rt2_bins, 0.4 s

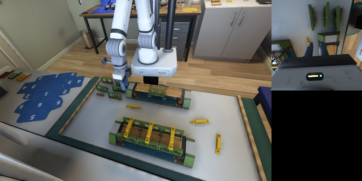R 453 -81 127, 0 1 -100, -99 13 0, 25. Camera 926 112 599, -67 -19 -72, -18 98 -10

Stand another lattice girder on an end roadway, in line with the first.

0 130 75 108 128 128 128 198
